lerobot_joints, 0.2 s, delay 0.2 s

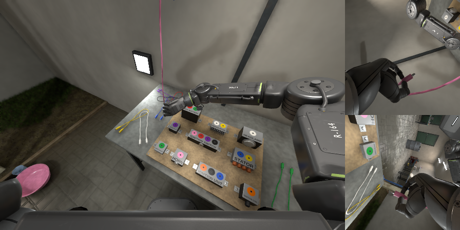R joints 93 31 -115 91 -7 36 11, 517 39 202, 49 72 -49, -83 55 -2, 1, tips 15 29 90, 17 48 92, 5 37 56, -8 33 51, -18 33 46. L joints 131 34 -79 105 85 -58 -20, 483 0 619, 87 0 -49, -4 100 -6, 1, tips 16 -30 91, 16 -49 92, 5 -38 52, -9 -36 47, -18 -35 42. Torso joints 819. Base. Head 0 50. Camera 131 0 620, 64 0 -77, 0 -100 0
{"right_j1.pos": 93.3, "right_j2.pos": 31.5, "right_j3.pos": -114.8, "right_j4.pos": 90.7, "right_j5.pos": -6.9, "right_j6.pos": 35.6, "right_j7.pos": 11.1, "right_grip.pos": 1, "right_thumb_x.pos": 14.8, "right_thumb_y.pos": 28.9, "right_thumb_z.pos": 89.9, "right_index_x.pos": 16.7, "right_index_y.pos": 47.9, "right_index_z.pos": 91.5, "right_middle_x.pos": 5.2, "right_middle_y.pos": 36.9, "right_middle_z.pos": 56.1, "right_ring_x.pos": -8.3, "right_ring_y.pos": 33.5, "right_ring_z.pos": 51.1, "right_little_x.pos": -17.5, "right_little_y.pos": 33.4, "right_little_z.pos": 46.1, "left_j1.pos": 130.5, "left_j2.pos": 34.2, "left_j3.pos": -79.3, "left_j4.pos": 105.4, "left_j5.pos": 85.2, "left_j6.pos": -58.2, "left_j7.pos": -19.7, "left_grip.pos": 2, "left_thumb_x.pos": 15.9, "left_thumb_y.pos": -29.7, "left_thumb_z.pos": 90.6, "left_index_x.pos": 16.2, "left_index_y.pos": -48.9, "left_index_z.pos": 92.0, "left_middle_x.pos": 5.2, "left_middle_y.pos": -38.4, "left_middle_z.pos": 52.1, "left_ring_x.pos": -8.8, "left_ring_y.pos": -36.0, "left_ring_z.pos": 47.1, "left_little_x.pos": -18.4, "left_little_y.pos": -35.4, "left_little_z.pos": 42.4, "t1.pos": 819.0, "forward.pos": 0.0, "left.pos": 0.0, "turn_left.pos": 0.0, "pan.pos": 0.1, "tilt.pos": 50.0}

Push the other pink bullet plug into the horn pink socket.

{"right_j1.pos": 93.9, "right_j2.pos": 31.5, "right_j3.pos": -114.9, "right_j4.pos": 90.9, "right_j5.pos": -6.8, "right_j6.pos": 35.7, "right_j7.pos": 11.6, "right_grip.pos": 0, "right_thumb_x.pos": 15.0, "right_thumb_y.pos": 35.2, "right_thumb_z.pos": 86.8, "right_index_x.pos": 16.7, "right_index_y.pos": 40.9, "right_index_z.pos": 87.4, "right_middle_x.pos": 5.3, "right_middle_y.pos": 36.9, "right_middle_z.pos": 53.2, "right_ring_x.pos": -8.3, "right_ring_y.pos": 33.4, "right_ring_z.pos": 48.5, "right_little_x.pos": -17.8, "right_little_y.pos": 33.4, "right_little_z.pos": 44.7, "left_j1.pos": 129.4, "left_j2.pos": 36.3, "left_j3.pos": -79.2, "left_j4.pos": 105.9, "left_j5.pos": 85.6, "left_j6.pos": -57.7, "left_j7.pos": -21.7, "left_grip.pos": 0, "left_thumb_x.pos": 16.3, "left_thumb_y.pos": -37.6, "left_thumb_z.pos": 86.5, "left_index_x.pos": 17.0, "left_index_y.pos": -41.8, "left_index_z.pos": 88.0, "left_middle_x.pos": 5.3, "left_middle_y.pos": -38.4, "left_middle_z.pos": 52.1, "left_ring_x.pos": -9.0, "left_ring_y.pos": -36.2, "left_ring_z.pos": 47.0, "left_little_x.pos": -18.1, "left_little_y.pos": -35.5, "left_little_z.pos": 42.3, "t1.pos": 819.0, "forward.pos": 0.0, "left.pos": 0.0, "turn_left.pos": 0.0, "pan.pos": -0.1, "tilt.pos": 50.1}
